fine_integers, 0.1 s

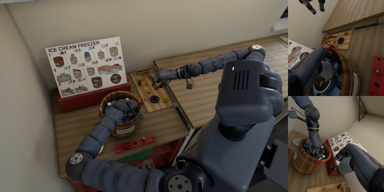R 450 -200 303, 35 24 -90, 74 52 43, 6, tips 15 32 125, 15 62 126, 6 44 74, -10 40 66, -22 39 59. L 484 -46 162, 2 -2 -100, -25 97 -3, 17, tips 14 -30 124, 24 -62 125, 6 -62 125, -10 -41 60, -22 -40 55. Base. Camera 105 395 1063, 36 -51 -78, -77 -64 6
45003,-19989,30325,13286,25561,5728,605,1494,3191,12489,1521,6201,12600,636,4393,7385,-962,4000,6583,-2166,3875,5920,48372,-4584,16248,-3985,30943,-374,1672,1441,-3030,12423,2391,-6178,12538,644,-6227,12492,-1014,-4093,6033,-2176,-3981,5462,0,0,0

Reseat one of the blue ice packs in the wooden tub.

44991,-20019,30325,13287,25562,5732,626,1465,3172,12504,1498,6190,12597,632,4395,7397,-965,3991,6583,-2139,3886,5887,48382,-4591,16133,-3986,30942,-375,1538,1440,-3023,12426,2392,-6176,12539,644,-6227,12494,-1015,-4202,5974,-2134,-3982,5473,2,0,-1
